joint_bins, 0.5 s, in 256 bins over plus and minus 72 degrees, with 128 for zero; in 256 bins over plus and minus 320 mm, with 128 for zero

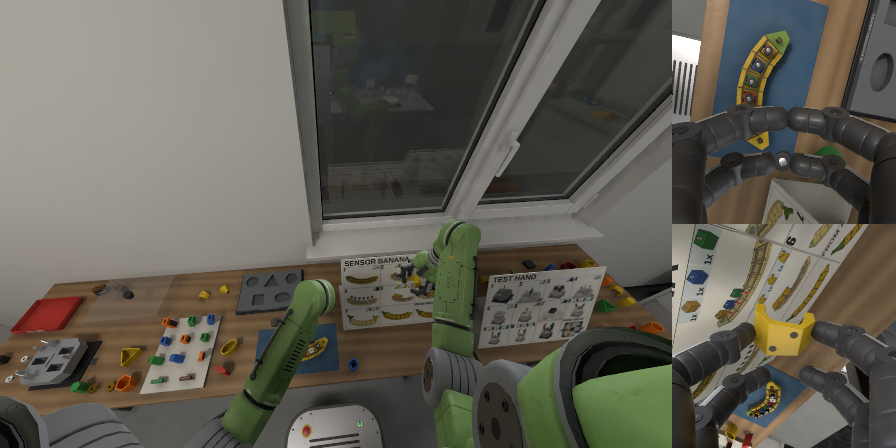R joints 23 -22 70 63 134 146 -107, 453 -296 253, 6 20 -98, -86 -49 -16, 38, tips 18 -27 146, 18 27 147, -18 19 145, -18 -19 145. L joints -34 -37 66 74 113 136 -10, 369 83 194, 9 26 -96, 97 19 15, 0, tips 19 8 130, 18 -5 130, -18 -13 131, -18 12 130. Torso joints 836. Base. Camera 112 -9 923, 68 -7 -73, -10 -100 0

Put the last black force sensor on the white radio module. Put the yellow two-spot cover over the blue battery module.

126 124 126 123 130 121 106 47 128 128 128 128 128 128 128 128 128 128 128 128 115 158 101 93 124 123 141 1 128 128 128 128 128 128 128 128 128 128 128 128 128 128 128 128
